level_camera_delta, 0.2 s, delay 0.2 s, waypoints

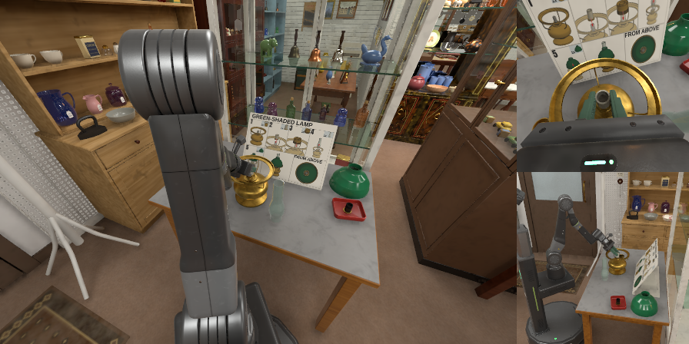R -34 482 630, 42 64 64, 83 0 -56, 25. Camera 643, 0 62 78, 100 0 0

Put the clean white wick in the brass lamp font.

R500505500500501500527
